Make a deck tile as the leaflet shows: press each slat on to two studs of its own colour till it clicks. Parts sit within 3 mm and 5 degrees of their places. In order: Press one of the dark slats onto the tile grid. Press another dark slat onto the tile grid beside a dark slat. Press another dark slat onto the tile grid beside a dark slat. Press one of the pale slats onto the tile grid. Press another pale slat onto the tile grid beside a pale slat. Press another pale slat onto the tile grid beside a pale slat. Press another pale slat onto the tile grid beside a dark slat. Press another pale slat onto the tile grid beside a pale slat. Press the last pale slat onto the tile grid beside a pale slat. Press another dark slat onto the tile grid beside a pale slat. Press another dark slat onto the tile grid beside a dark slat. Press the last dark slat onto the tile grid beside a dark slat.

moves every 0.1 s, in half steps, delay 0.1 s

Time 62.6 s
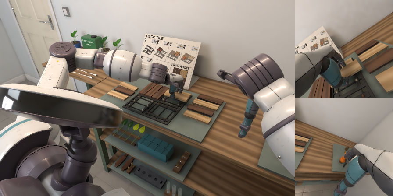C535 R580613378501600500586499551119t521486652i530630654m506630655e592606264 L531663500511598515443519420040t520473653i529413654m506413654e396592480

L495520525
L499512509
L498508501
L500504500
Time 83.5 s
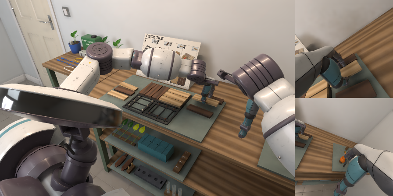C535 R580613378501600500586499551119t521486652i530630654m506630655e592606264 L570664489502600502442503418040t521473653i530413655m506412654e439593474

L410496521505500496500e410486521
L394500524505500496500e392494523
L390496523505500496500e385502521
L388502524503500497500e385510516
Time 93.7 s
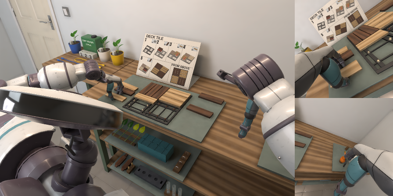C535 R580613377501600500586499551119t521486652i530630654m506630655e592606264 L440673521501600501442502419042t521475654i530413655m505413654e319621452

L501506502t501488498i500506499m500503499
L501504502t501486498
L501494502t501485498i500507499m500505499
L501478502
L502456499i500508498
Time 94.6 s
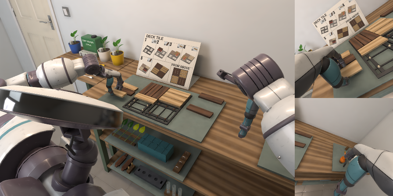C535 R580613378501600500586499551119t521486652i530630654m506630655e593606264 L442664520502600503442503419040t521474654i530414655m505414655e320620452

L588498446511500494500
Re502500499 L598502439512500492500e548478537
Re502500499 L600502438512500492500e555474541
Re502500499 L594504440512500492500e560474542
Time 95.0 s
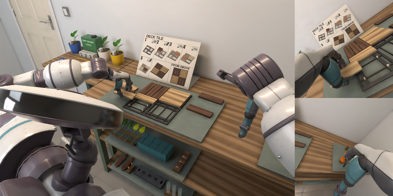C535 R580613378501600500586499551119t521486652i530630654m506630655e593606264 L459663510506599509443511419040t521474654i530414655m505414655e327617458

L585510445510500492500e561482539
L565514460506500494500e550488530
L542520474505500496500e534494520
L519518487e516500512
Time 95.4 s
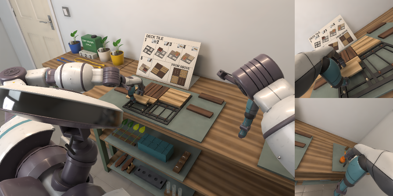C535 R580613378501600500586499551119t521486652i530630654m506630655e593606264 L477664499511598516443520420040t521474654i530414655m505414655e339612466

L505512496e506502504
L500506500e498502501
Le498500501
hold
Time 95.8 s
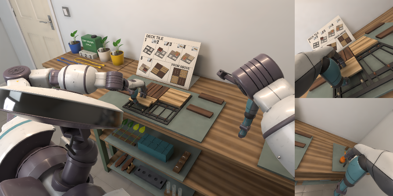C535 R580613378501600500586499551119t521486652i530630654m506630655e593607264 L479667498512598518444521420040t521474654i530414655m505414655e342612468

hold
hold
L501504504500502500500
L502508506500504500500
L501510504
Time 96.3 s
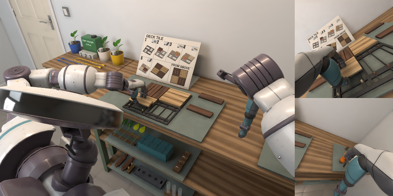C535 R580613378501600500586499551119t521486652i530630654m506630655e593607264 L479668498512598518443521421040t521474654i530414655m505414655e341613468

L501508502
L500506500
L500506500
L500506500
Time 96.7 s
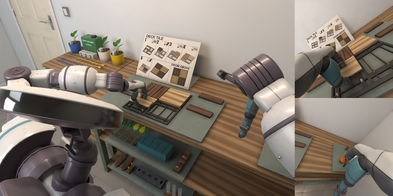C535 R580613378501600500586499551119t521486652i530630654m506630655e593607264 L479670499512598518442521421040t521474654i530414655m505414655e341613468

L500504500
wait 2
Lt500493499i500504499m500503499
Lt500499500i500500501m500501500
Lt500501500i500499500m500499500
hold
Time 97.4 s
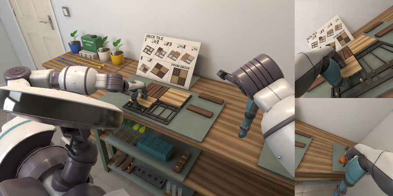C535 R580613378501600500586499551119t521486652i530630654m506630655e593607264 L480670499512598518442522421041t521475654i530414655m505414655e341613468

Lt500501500i500499499m500498500
Li500498500
Lt500505500i500494500m500493500
Lt500503499m500490500
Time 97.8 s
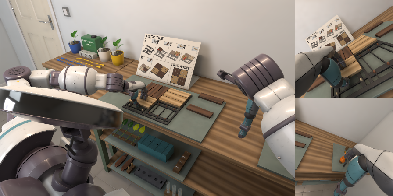C535 R580613378501600500586499551119t521486652i530630654m506630655e593607264 L479670499512598518442522421043t521476654i530412654m505414654e341613468

Lt500501499m500491500
Lt500499500m500497500
Lm500501500
L500498500
L499494498497500503500m500502500
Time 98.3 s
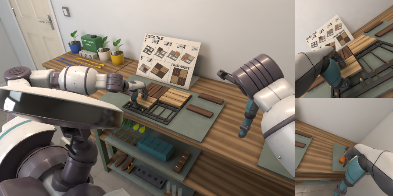C535 R580613378501600500586499551119t521486652i530630654m506630655e593607264 L479670499512598518442521421052t521478653i530407655m505405654e341613468

L495488491491498505500
L490484482488496508500
L483486474486496509500
L481492473488500508500
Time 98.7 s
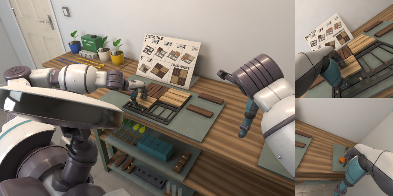C535 R580613378501600500586499551119t521486652i530630654m506630655e593607264 L478668497509599513443516419051t521478654i530407655m505407654e342612468

L482502478492500507500
L489510487495500504500
L496516493
L499516498
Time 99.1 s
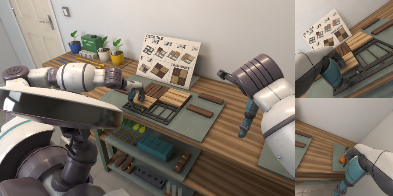C535 R580613378501600500586499551119t521486652i530630654m506630655e593607264 L475668492505600507443508418051t521478654i530407655m505407654e341612467

hold
Li500499500
L500508500
Lm501500501
L500504500i499499501
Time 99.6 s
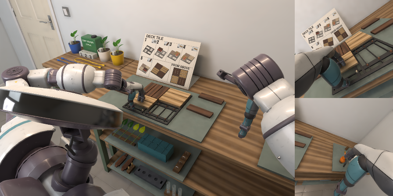C535 R580613378501600500586499551119t521486652i530630654m506630655e593607264 L475669492505600507443509419051t521478654i530407654m505407654e340613467

L500498500
L501486502e502488499
L499472504
L495468518i501501500
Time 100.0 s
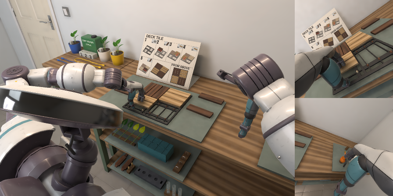C535 R580613378501600500586499551119t521486652i530630654m506630655e593606264 L475667492505600506443508418051t521478654i529406655m506407655e341612467

L490478539498502501500
L484488566498502501500
L478496589498502501500
L475500603498504501500
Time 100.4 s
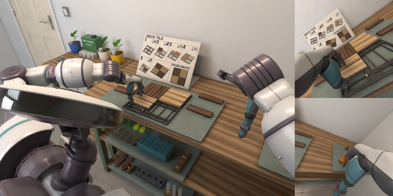C535 R580613378501600500586499551119t521486652i530630654m506630655e592606264 L472663501504600505442507419051t521478654i530407655m506407655e339611466

L475500609
L473500612501504502500
L473500610501504502500
L473502610500504500500
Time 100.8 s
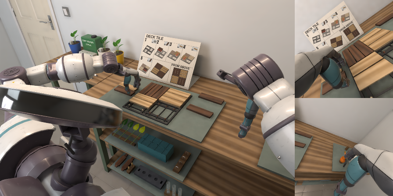C535 R580613378501600500586499551119t521486652i530630654m506630655e592606264 L467663521503600504440505421051t521478654i530407655m506407655e338612466

L472506608500504500500
L475510598
L482516580500502500500
L488516552
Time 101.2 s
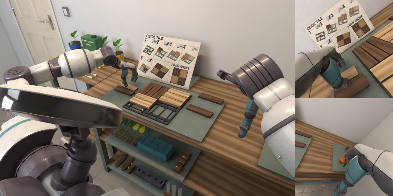C535 R580613378501600500586499551119t521486652i530630654m506630655e592606264 L461665545503600502437503422051t521478654i530407655m506407655e342613468

L494512527
L497508509
hold
hold
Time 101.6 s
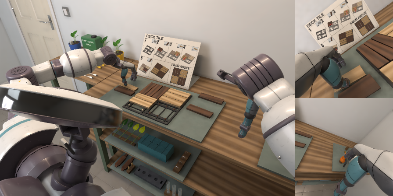C535 R580613378501600500586499551119t521486652i530630654m506630655e592606264 L460667551503600502437503423051t521478654i530407655m506407655e344613469

L500500500
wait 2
L500510500
L498518501
L498520501
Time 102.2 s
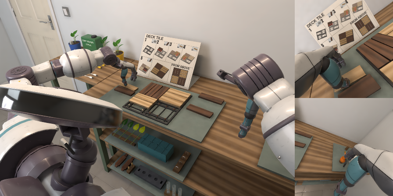C535 R580613378501600500586499551119t521486652i530630654m506630655e592606264 L460668551503600503437504423051t521478654i530407655m506407655e344614469

L498516501
L494510494
L489504485
L485504480504500499500
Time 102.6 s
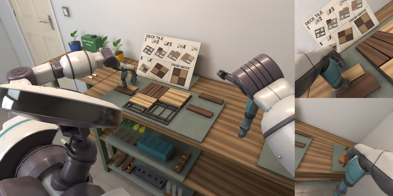C535 R580613378501600500586499551119t521486652i530630654m506630655e592606264 L459671551503600503437504423050t521477653i530407655m506407655e343614469

L486506482505500496500
L491510490500500500500m499500499
L501514502495500504500t501504500
L509512508
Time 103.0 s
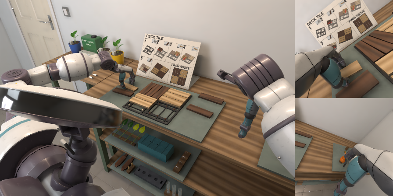C535 R580613378501600500586499551119t521486652i530630654m506630655e592606264 L456672547503600504437505423049t521476653i530407655m506407655e339615467

L506512506497500503500
L501508502t500499500
Lt500499500
hold
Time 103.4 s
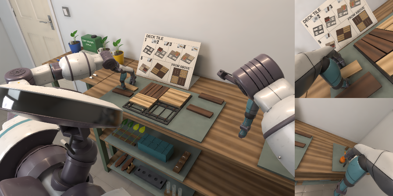C535 R580613378501600500586499551119t521486652i530630654m506630655e592606264 L458673548501600501437502423051t521478653i530407655m505407654e342615468

hold
Lt500498500i500504499m500501500
Lt500495500i500507499m500505500
Lt500491500m500508500
Lt500490500i500504500m500504500
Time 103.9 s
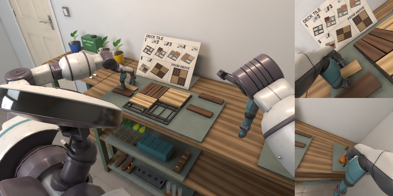C535 R580613378501600500586499551119t521486652i530630654m506630655e592606264 L458673548501600501437502423046t522477653i530412654m505410654e342615468

Lt500495500i500499500m500504500
Lt500497499i500501500m501500500
Lt500493498i500504499m500502499
Lt501488498i500507499m500503499
L501504502t501487498
L501494502t501486498m500503499
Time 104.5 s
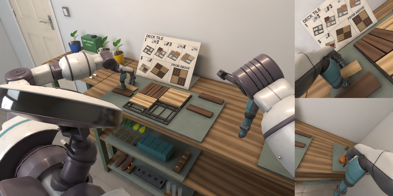C535 R580613378501600500586499551119t521486652i530630654m506630655e592606264 L457673548501600501437501423041t521475653i530414654m506413654e342615468

L501482502i499506499m500504499
L501460502
L501446496i500508498
L505452482501500497500
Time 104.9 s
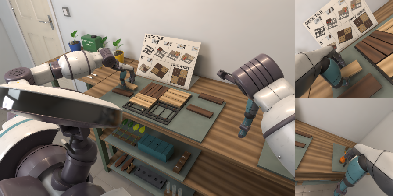C535 R580613378501600500586499551119t521486652i530630654m506630655e592606264 L458670548501600501437502423040t522474653i530413655m505413654e342615468

L509470463503500497500
L515488436505498496500
L518496414505496496500e470500485
L524500398507496496500e471500482
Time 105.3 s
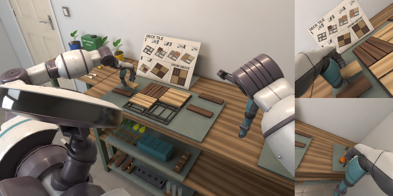C535 R580613378500600500586499551119t521486652i530630654m506630655e592606264 L460663539504600505438506422040t522474653i530414654m505413654e339614466

L526498393506496494500e476502485
L525500391506498494500
L524502391507498496500
L525502391507496496500
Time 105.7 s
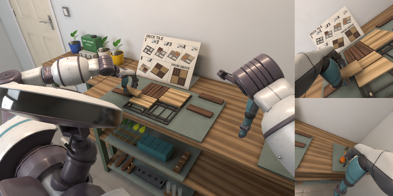C535 R580613378500600500586499551119t521486652i530630654m506630655e592606264 L465663520507599510440512421040t522474653i530414654m505413654e333615463

L526502393506496494500
L524504400504498494500
L520510412505498496500
L515516436
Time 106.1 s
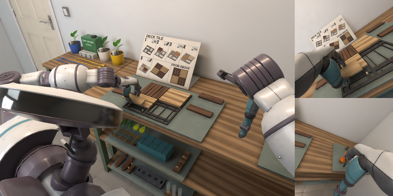C535 R580613378500600500586499551119t521486652i530630654m506630655e592606264 L470663498511598516443519420040t522474653i530414654m505413654e332616462

L510522461502500499500
L505520484
L501512496
L500504500497500499500
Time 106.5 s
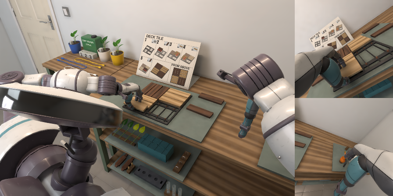C535 R580613378501600500586499551119t521486652i530630654m506630655e592606264 L472667488512598518443522420040t522474653i530414654m505413654e334617464

L500502500
hold
hold
hold
L499504503500498500500e501494502
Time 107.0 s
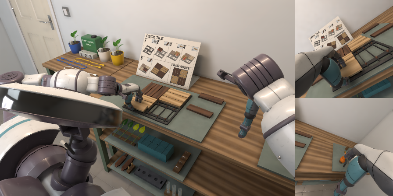C535 R580613378501600500586499551119t521486652i530630654m506630655e592606264 L472668488513598517444521420040t522474653i530414654m505413654e334617464

L499506504e503494501
L501506504
L500508500
L500508500
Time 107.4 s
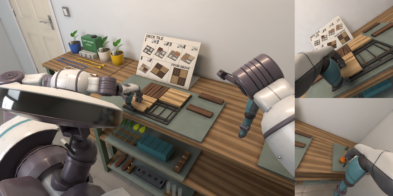C535 R580613378501600500586499551119t521486652i530630654m506630655e592606264 L472668489513598517444521420040t522474653i530414654m505413654e335616464

L500506500
L500504500
L500504500
hold
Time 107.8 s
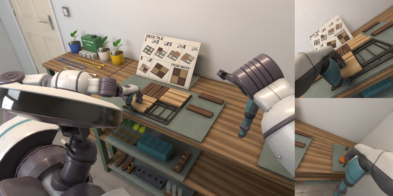C535 R580613378501600500586499551119t521486652i530630654m506630655e592606264 L472670489512598517444521420040t522474653i530414654m505413654e335617464

hold
L500502500t500491498i499505499m500503499
Lt500497500i500502500m500501500
Lt500501500i500499500m500499500
hold
Li500499500m500499500
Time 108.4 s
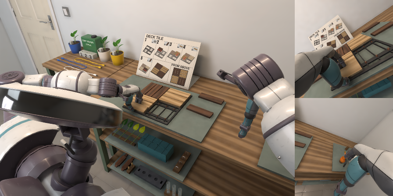C535 R580613378501600500586499551119t521486652i530630654m506630655e592606264 L472670489513598517444521420041t521475653i530413654m505413654e335617464

L500500500t500501500i500499500m500498500
Lt500503500i500496500m500496500
Li500495500m500495500
hold
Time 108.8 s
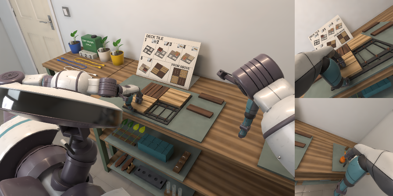C535 R580613378501600500586499551119t521486652i530630654m506630655e592606264 L472670489512598517444521420046t521477653i530411654m505410654e335617464

hold
Li500499500
hold
L500498500
L496492495495500504500t500499500
L492484488490500508500
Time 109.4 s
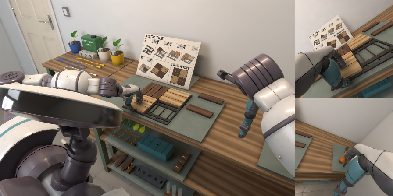C535 R580613378501600500586499551119t521486652i530630654m506630655e592606264 L472670489512598517444521420050t521478653i530407654m505408654e335617464

L487484479487500511500
L483488474489500510500
L483500474490500508500
L487506481493500504500
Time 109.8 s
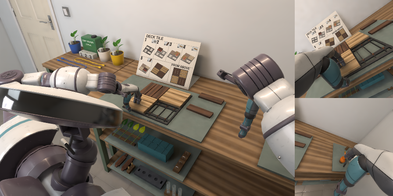C535 R580613378501600500586499551119t521486652i530630654m506630655e592606264 L469667484506599509443511418049t521477653i530407654m505407654e335615464

L492514490
L496516495
L499512498498500501500
Lm500499501
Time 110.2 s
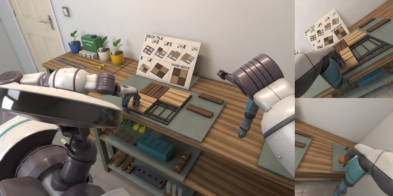C535 R580613378501600500586499551119t521486652i530630654m506630655e592606264 L468669482505600507443508418049t521477653i530407654m505407654e334616463

hold
Li500500501m501499501
L500506500
L500500500
L501492502
L499478504
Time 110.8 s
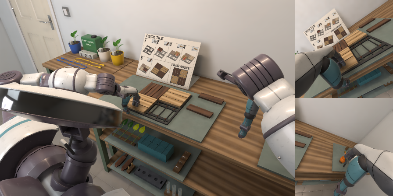C535 R580613378501600500586499551119t521486652i530630654m506630655e592606264 L467669482505600506443508418050t521477653i530407655m506407655e333616463

L497466511
L487472532
L479484557499500503500
L471494585497498503500
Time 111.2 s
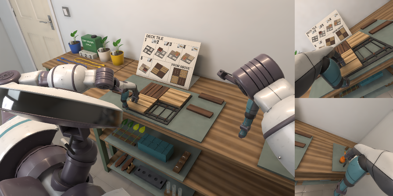C535 R580613378501600500586499551119t521486652i530630654m506630655e592606264 L466664486504600506443507418050t521477653i530407655m506407655e333615462

L466500602
L461502612498496501500
L459500612498496501500i500500499
L460502610e495498497
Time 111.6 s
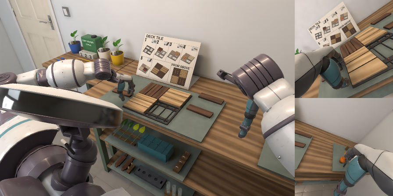C535 R580613378501600500586499551119t521486652i530630654m506630655e593606264 L458663507502600503444504417050t521477653i530407655m506407655e329616460

L461508607498498501500e501496502
L467514593e504498505
L475518571501498502500e506500504
L485516543
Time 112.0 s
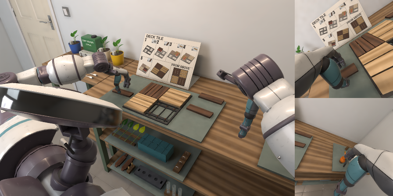C535 R580613378501600500586499551119t521486652i530630654m506630655e592606264 L451665528502600501445502416050t521477653i530407654m506407655e329616460

L494512519
L497508505
hold
hold
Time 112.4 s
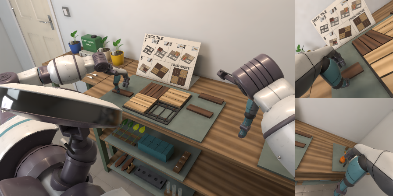C535 R580613378501600500586499551119t521486652i530630654m506630655e592606264 L449668532501600501446502416050t521477653i530407654m506407655e330616460

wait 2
L500512500
L501522502
L501526502
L503522501
